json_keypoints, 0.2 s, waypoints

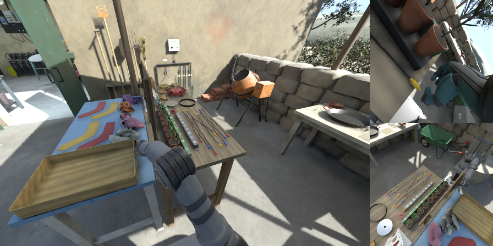R 475 53 889, -21 -2 -98, 6 -100 0, 12, tips 14 22 91, 14 56 92, 5 37 62. Base. Head -20 34. Camera 23 129 1512, 78 -28 -57, -34 -94 0
{"arm": {"points": [499.9, 55.2, 1006.1, 474.0, 69.1, 888.7, 475.9, 37.7, 888.7], "thumb": [14.0, 22.5, 90.7], "index": [14.4, 56.4, 91.6], "middle": [5.3, 36.7, 62.3]}, "base": [0.0, 0.0, 0.000], "head": [-0.346, 0.601]}

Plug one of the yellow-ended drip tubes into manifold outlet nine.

{"arm": {"points": [515.7, 54.9, 971.1, 489.8, 68.8, 853.7, 491.7, 37.3, 853.7], "thumb": [13.8, 22.4, 90.7], "index": [14.3, 56.6, 91.6], "middle": [5.3, 36.7, 60.7]}, "base": [-0.1, 0.4, -0.001]}
